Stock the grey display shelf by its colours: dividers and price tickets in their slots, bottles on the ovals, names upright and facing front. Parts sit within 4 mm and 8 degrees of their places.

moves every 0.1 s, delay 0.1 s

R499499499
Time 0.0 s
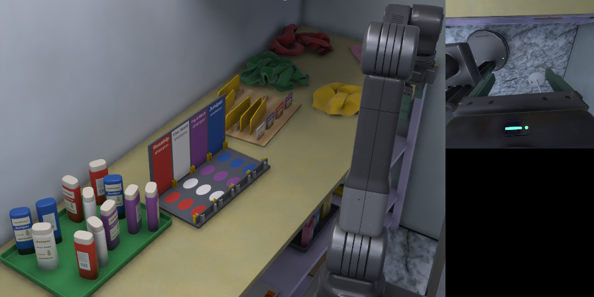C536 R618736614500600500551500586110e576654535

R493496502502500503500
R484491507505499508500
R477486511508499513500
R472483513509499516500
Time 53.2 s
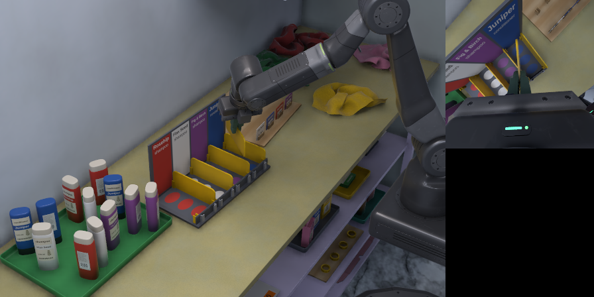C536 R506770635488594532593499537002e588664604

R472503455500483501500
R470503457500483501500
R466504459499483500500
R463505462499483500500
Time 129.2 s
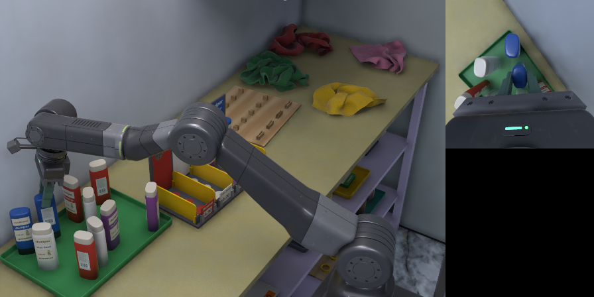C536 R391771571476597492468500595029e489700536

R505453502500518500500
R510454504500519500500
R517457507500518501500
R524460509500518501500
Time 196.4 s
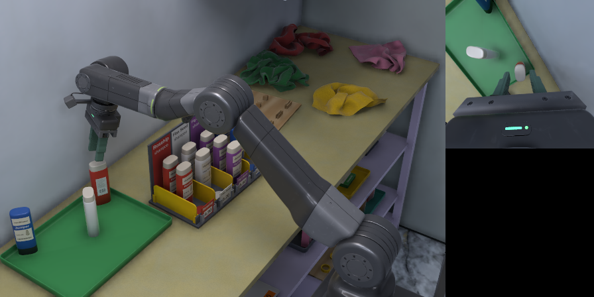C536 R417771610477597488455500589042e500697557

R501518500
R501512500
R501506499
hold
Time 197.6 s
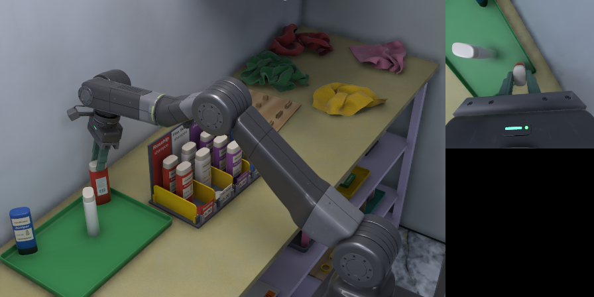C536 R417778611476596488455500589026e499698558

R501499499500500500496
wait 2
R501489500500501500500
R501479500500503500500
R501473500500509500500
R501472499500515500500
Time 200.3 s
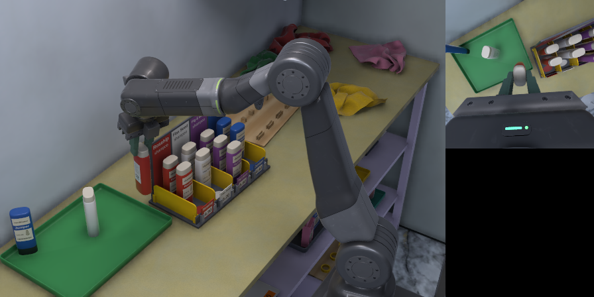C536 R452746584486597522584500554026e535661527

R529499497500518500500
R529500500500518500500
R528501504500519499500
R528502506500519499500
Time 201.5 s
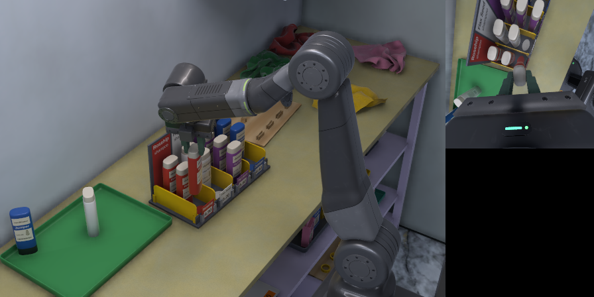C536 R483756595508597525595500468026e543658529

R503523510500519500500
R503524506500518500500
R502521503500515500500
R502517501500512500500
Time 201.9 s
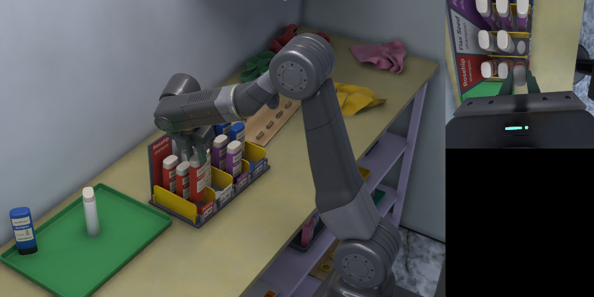C536 R484766598515597521583500444026e535662534

R501509499500507500500
hold
hold
hold
R501506499
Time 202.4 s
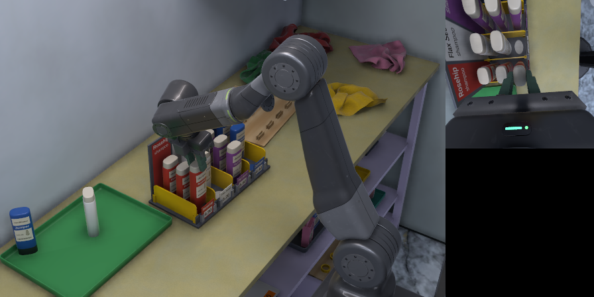C536 R484769598516597520579499439026e533663535

R501512499
R501514500
R501512500
R501508499
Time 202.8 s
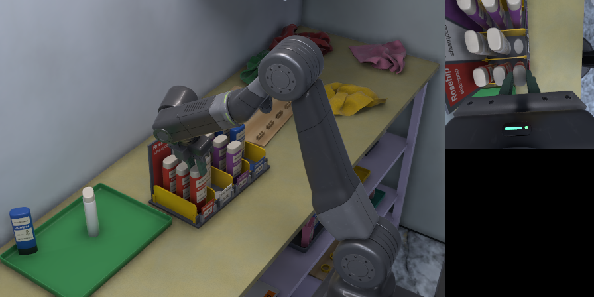C536 R484774598516597520579499439026e531665537

R501505499500500500512
hold
R501500500
hold
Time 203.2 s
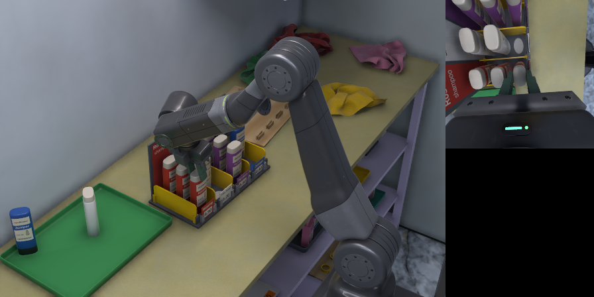C536 R484776598516597520579499439028e530665537

hold
hold
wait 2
R501490499
R499480499500500500520
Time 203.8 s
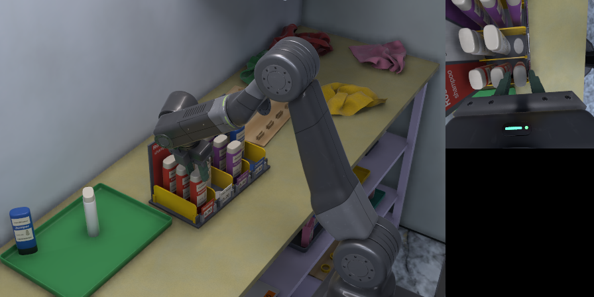C536 R484775598516597520579499439038e531665537

R490471497500501500500
R479468494500503500500
R468472491500508500500
R460478489500513500500
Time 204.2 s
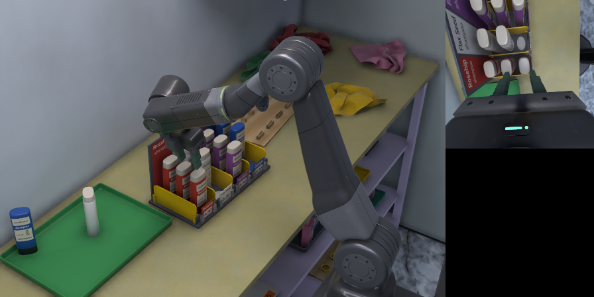C536 R475762596518597519575499434058e530664534

R455485488500515500500
R453491487500516500500
R453495486500516500500
R453497486501515501500
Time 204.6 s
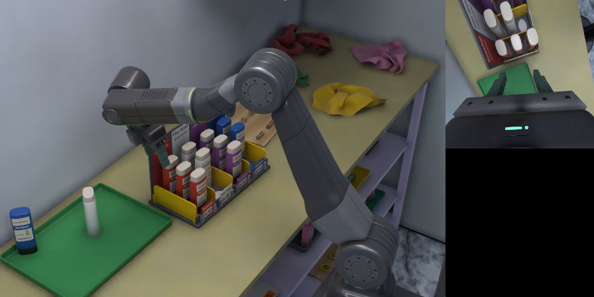C536 R454758590522596515558499418058e516673535

R453500486500515501500
R453502487500516500500
R453506488500516500500
R454510488500515501500
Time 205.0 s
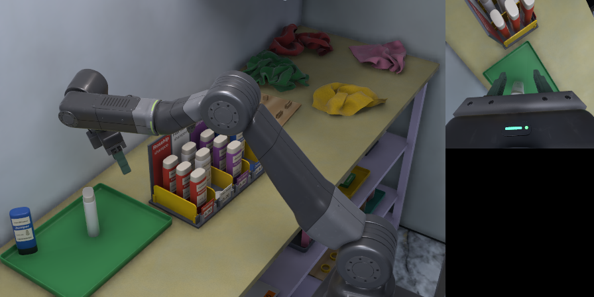C536 R433759584525596509536500407058e499687536

R458514490500514501500
R464518492500513501500
R477518495500510501500
R490514498500506501500
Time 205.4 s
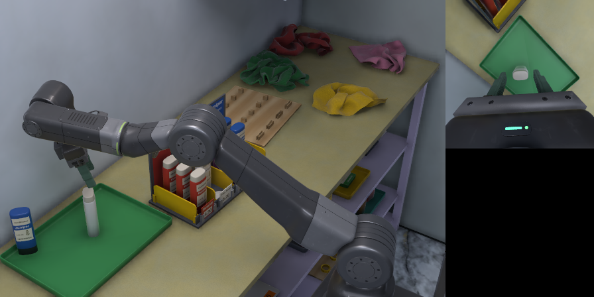C536 R417766581526596504518500402058e485706537

R498506500500503500500
hold
hold
R502499500
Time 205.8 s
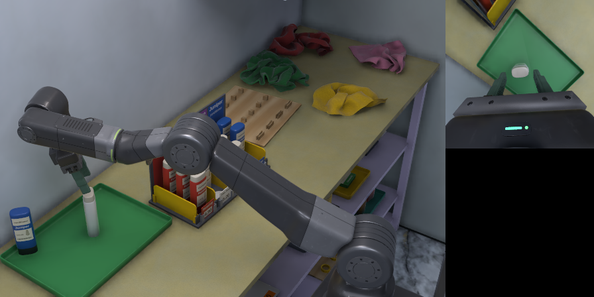C536 R416768581526596504515500401058e484708538

hold
R502500500
R502507500500498501500
R502515500500497501500
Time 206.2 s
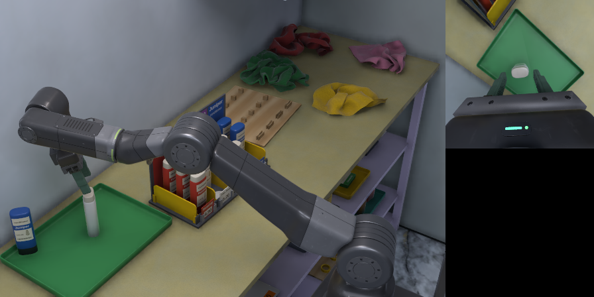C536 R416770581526597504516500401058e484707538

R502519500500497500500
R501519500
R501513500
R501505500
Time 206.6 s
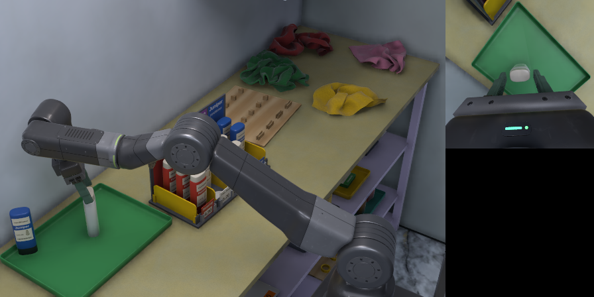C536 R416778581526596505519500402058e484708538

R501500500
R501499500500500501480
hold
R502499500
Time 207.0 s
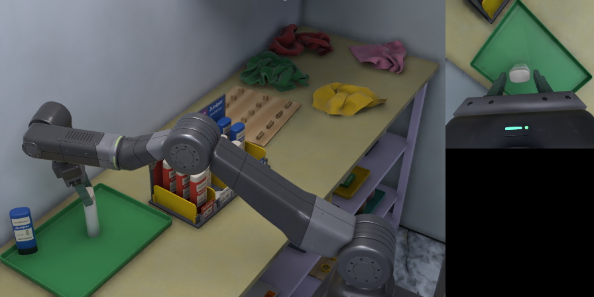C536 R416778581525597505519500402058e484708538

hold
hold
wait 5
R502499501
hold
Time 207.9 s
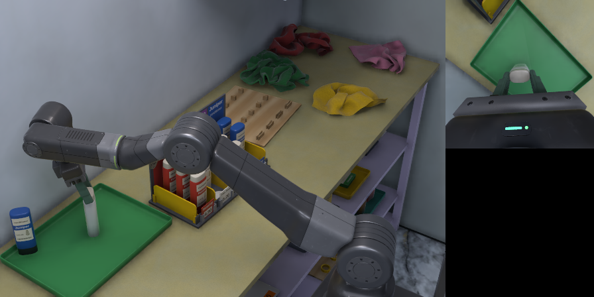C536 R416778581525597505519500402042e484708538

hold
hold
R502488500500499500500
R502477500500497500500
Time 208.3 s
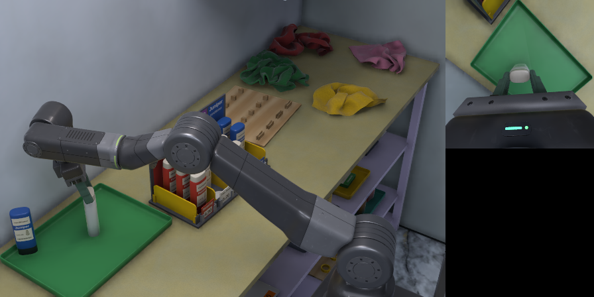C536 R417776581525597505520500402042e484707538

R506467500500491500500
R511464501500484500500
R518464502500481500500
R524468503500481500500
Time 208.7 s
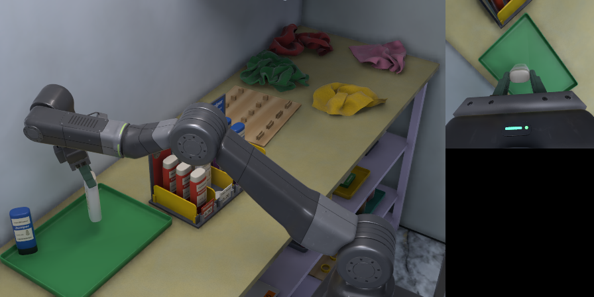C536 R421762581524597510539500408042e490698535

R528472504500481500500
R531475505500481500500
R533477505500481500500
R533478507500481500500
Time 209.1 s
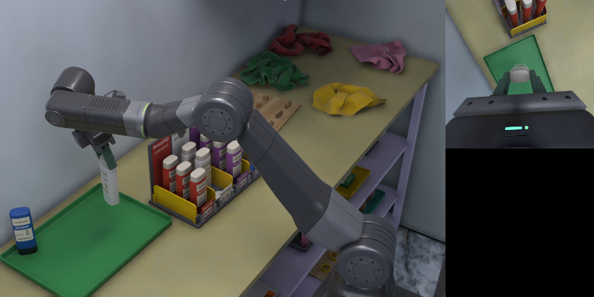C536 R434751583520597517564500424042e504681533

R533480508500481500500
R533481509500481500500
R534482511500482500500
R534482512500482500500
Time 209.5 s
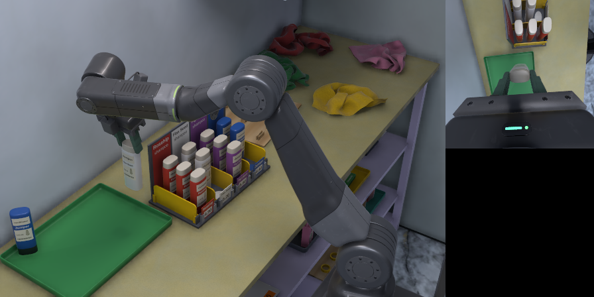C536 R448743588514597521584500445042e519669531

R533483512500481500500
R533484513500481500500
R534485513500481500500
R534486514500481500500
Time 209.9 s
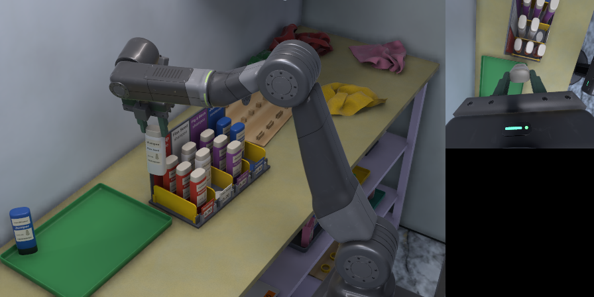C536 R462737593507597524596500472042e534662529

R534487515500481500500
R533489516500481499500
R533492517501481499500
R533496518501481500500
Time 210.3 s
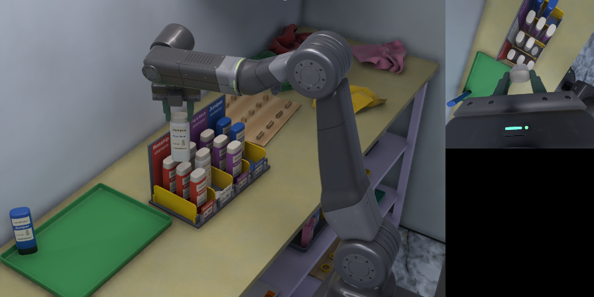C536 R477732601500597526600500501042e546657528

R533501519500482500500
R531506520500482500500
R527514519500481500500
R524521516500481500500
